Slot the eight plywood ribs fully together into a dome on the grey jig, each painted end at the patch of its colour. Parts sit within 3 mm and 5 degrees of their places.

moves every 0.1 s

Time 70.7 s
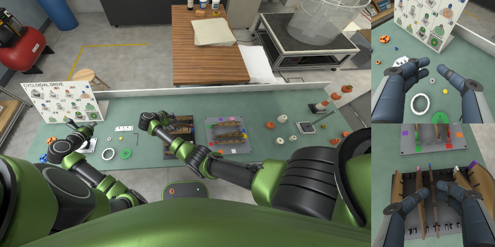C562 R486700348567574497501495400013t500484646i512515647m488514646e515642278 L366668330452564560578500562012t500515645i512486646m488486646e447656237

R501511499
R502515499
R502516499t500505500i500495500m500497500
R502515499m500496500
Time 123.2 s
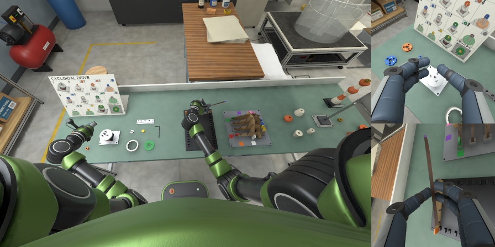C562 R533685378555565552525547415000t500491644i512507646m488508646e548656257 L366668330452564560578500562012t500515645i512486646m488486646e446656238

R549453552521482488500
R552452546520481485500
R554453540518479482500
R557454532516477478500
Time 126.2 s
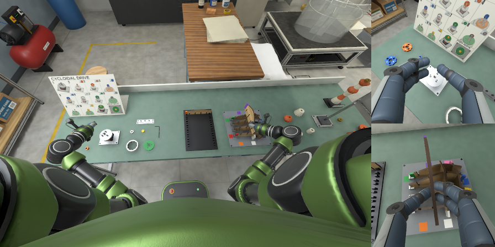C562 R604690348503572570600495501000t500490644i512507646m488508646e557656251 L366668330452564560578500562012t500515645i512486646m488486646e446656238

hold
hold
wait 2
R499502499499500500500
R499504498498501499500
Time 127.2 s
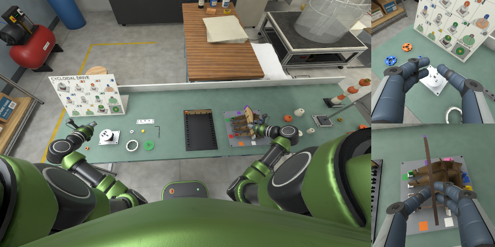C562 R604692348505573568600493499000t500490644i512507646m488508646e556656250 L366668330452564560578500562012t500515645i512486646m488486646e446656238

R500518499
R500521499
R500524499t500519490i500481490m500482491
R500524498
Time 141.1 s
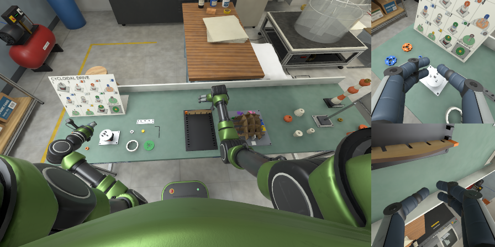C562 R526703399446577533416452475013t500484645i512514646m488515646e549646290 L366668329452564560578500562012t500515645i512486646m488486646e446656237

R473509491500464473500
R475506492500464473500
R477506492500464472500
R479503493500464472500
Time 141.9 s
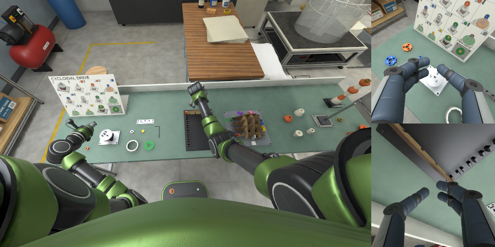C562 R514706395488599503445496416013t500484645i512514646m488515646e537641296 L366668329452564560578500562012t500515645i512486646m488486646e446656237

R484492499499465470500
R486494498498466470500
R488499495495468470500
R492508491492472472500
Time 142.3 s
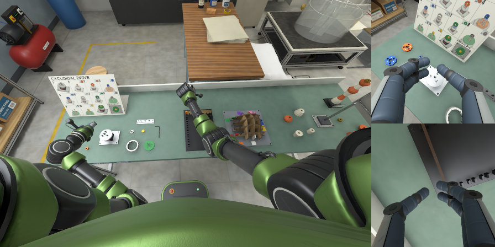C562 R510705394519598502480506402013t500484645i512514646m488515646e531638298 L366668329452564560578500562012t500515645i512486646m488486646e446656237

R496516486490477475500
R501520484489484482500
R504520484490490488500
R505514489493495493500
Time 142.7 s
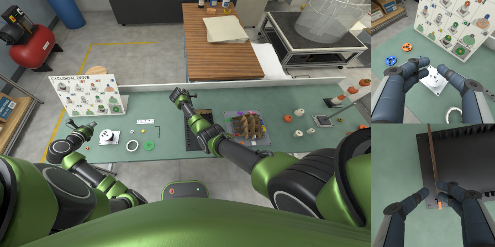C562 R510710390541591498501497400013t500484645i512514646m488515646e526635300 L366668329452564560578500562012t500515645i512486646m488486646e447656237

hold
hold
hold
hold
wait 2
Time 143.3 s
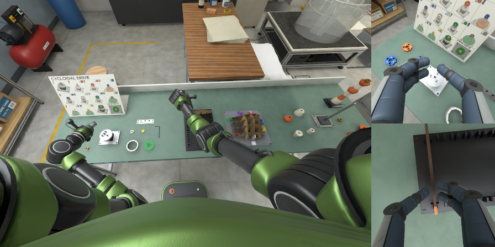C562 R510712389544590495503494400013t500484645i512514646m488515646e525634301 L366668329452564560578500562012t500515645i512486646m488486646e446656237

hold
R502499499
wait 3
R502507497501500500500
R502514497t500504500i500497500m500496500
R502519497t500505500i500496500
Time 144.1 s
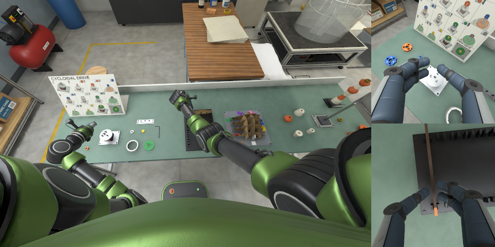C562 R510714388544590496503494400012t500485646i512514646m488514646e525634301 L366668329452564560578500562012t500515645i512486646m488486646e446656237

R501518498t500505500m500495500
R501513498t500505500i500496500m500495500
Rt500505500i500496500m500495500
Rt500500499i500498500m500500499
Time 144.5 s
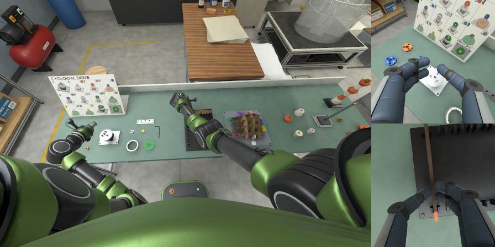C562 R511719388544590496503494400003t500490646i512510647m488510647e523631303 L366668329452564560578500562012t500515645i512486646m488486646e446656237

Rt500509496i500494498m500493497
Rt500517491i500488494m500487494
Rt500524486i500482491m500482491
Rt500522487m500482491
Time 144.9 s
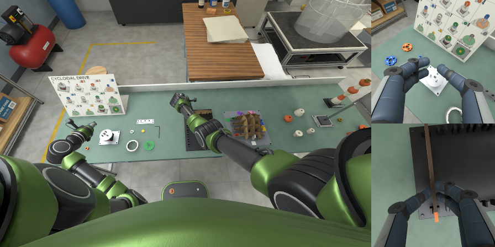C562 R511719388544590496503494400000t500492645i512509646m488509646e523631303 L366668329452564560578500562012t500515645i512486646m488486646e446656237

Rm500482491
R501498499i500482491
R501493499
R501488499
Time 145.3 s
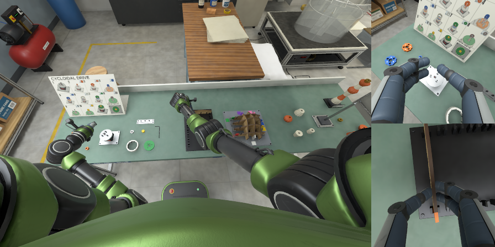C562 R511719388544590496503494400000t500492644i512509646m488509646e523632303 L366668329452564560578500562012t500515645i512486646m488486646e446656237

R501480500501500501500
R501473503503500501500
R504467513508499503500
R508463527514498504500
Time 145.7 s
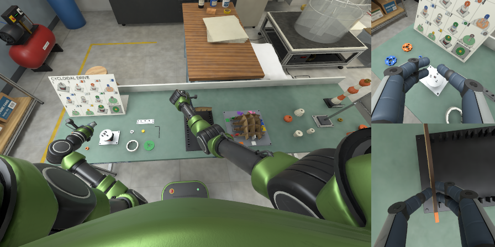C562 R511710391542591500503499400000t500492644i512509646m488509646e526635299 L366668329452564560578500562012t500515645i512486646m488486646e446656237

R519462541520496504500
R531462552525494502500
R542462556528492500500
R550460556530490498500
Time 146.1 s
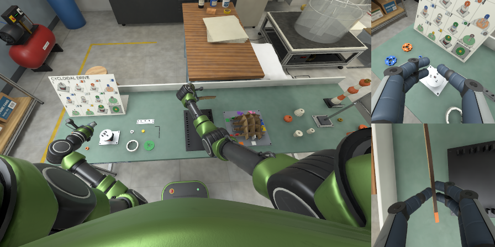C562 R519699407539588526509524403000t500492644i512509646m488509646e531639297 L366668329452564560578500562012t500515645i512486646m488486646e446656237

R555458552530488496500
R557454548530487494500
R558451541529485491500t500520489i500481490
R558448534529482489500
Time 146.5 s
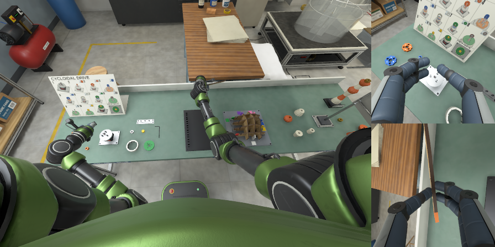C562 R536685423538573557524551418000t500492644i512509646m488509646e540643294 L366668329452564560578500562012t500515645i512486646m488486646e446656237

R558447524527479486500
R557446515526477483500
R555450502522475479500
R551457490519473476500
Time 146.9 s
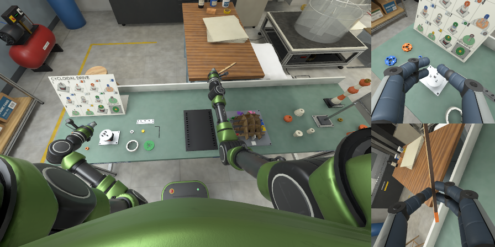C562 R553669429532547582552564443000t500492644i512509646m488509646e549647288 L366668329452564560578500562012t500515645i512486646m488486646e446656237

R547471476512471474500
R542485465506471472500
R538501455499472472500
R535515448493473473500
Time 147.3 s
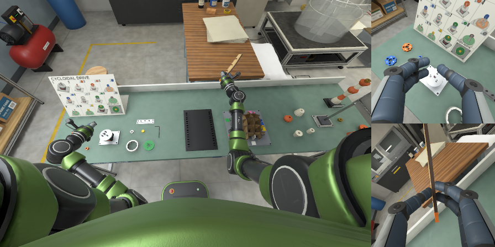C562 R565663422519534592579550465000t500492644i512509646m488509646e557651278 L366668329452564560578500562012t500515645i512486646m488486646e446656237

R533527442488476475500
R531534439485478478500
R530538436482481480500
R529540435480484483500
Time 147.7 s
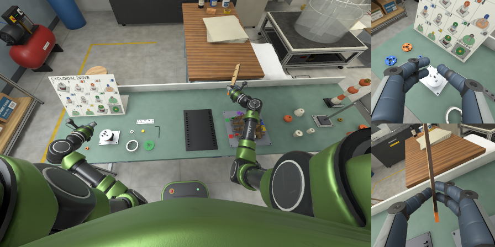C562 R576674401505546589596521483000t500492644i512509646m488509646e560654268 L366668330452564560578500562012t500515645i512486646m488486646e446656237

R528541434479486485500
R527540433478488487500
R526539431477490489500
R525537430476491490500
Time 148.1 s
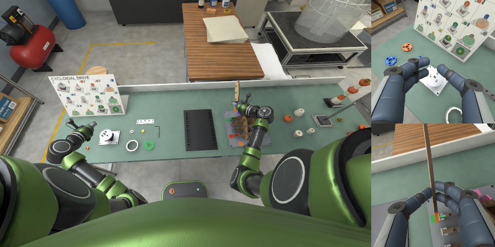C562 R584687381503564577600505493000t500492644i512509646m488509646e560655261 L366668330452564560578500562012t500515645i512486646m488486646e446656238

R523535429476492492500
R522532429476493493500
R519527434478495495500
R516522441480496496500
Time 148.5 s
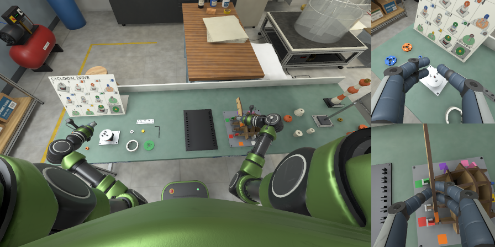C562 R591697359503581559600496500000t500492644i512509646m488509646e558656255 L366668330452564560578500562012t500515645i512486646m488486646e446656238

R511516453484498497500
R507511465488498498500
R504506478492499499500
hold
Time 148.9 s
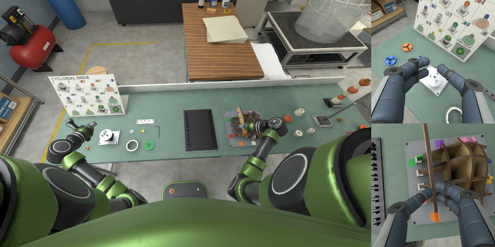C562 R593701348504587548600494502000t500492644i512509646m488509646e557656253 L366668330452564560578500562012t500515645i512486646m488486646e446657238

R501501495
hold
hold
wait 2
Rt500519490i500480489
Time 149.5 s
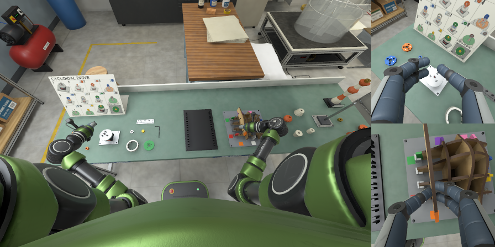C562 R594701347504588547600494502000t500492644i512509646m488509646e557656253 L366668330452564560578500562012t500515645i512486646m488486646e446656238

hold
R499499499
hold
hold
R499502499499501499500
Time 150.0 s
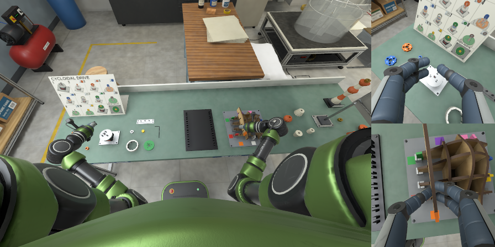C562 R593701347504588547600494502000t500492644i512509646m488509646e557656252 L366668330452564560578500562012t500515645i512486646m488486646e446656238

R498504499498501498500
R497506499497501497500
R497507499497501497500
R498510499
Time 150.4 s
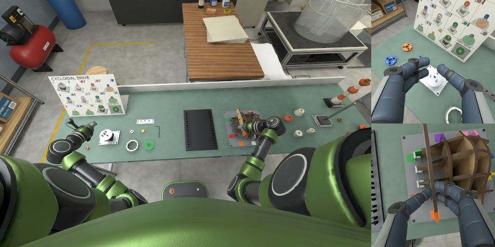C562 R593703347507589545600492502000t500492644i512509646m488509646e557656252 L366668330452564560578500562012t500515645i512486646m488486646e446656238

R499513499
R500514499
R500514499
R500514499
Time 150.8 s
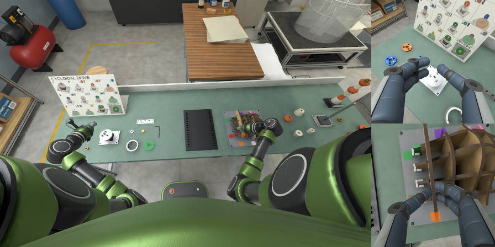C562 R593708347508590544600491501000t500492644i512509646m488509646e557656252 L366668330452564560578500562012t500515645i512486646m488486646e446656238

R500513499
R500510499
R500505499
hold
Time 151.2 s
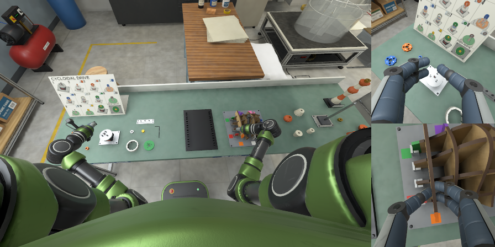C562 R593711347508590544600491501000t500492644i512509646m488509646e557656252 L366668330452564560578500562012t500515645i512486646m488486646e446656238

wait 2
R500500499
R500502499
R499503499
R500504499
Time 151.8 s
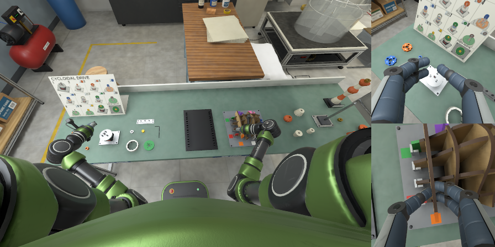C562 R593711347508590544600491501000t500492644i512509646m488509646e557656252 L366668330452564560578500562012t500515645i512486646m488486646e446656238

R500503499
R501503499
hold
R501501499
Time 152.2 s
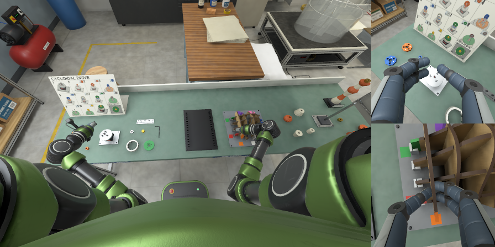C562 R593713347508590544600491501000t500492644i512509646m488509646e557656252 L366668330452564560578500562012t500515645i512486646m488486646e446656238

R501502499
R500503499
R500505499
R499507499
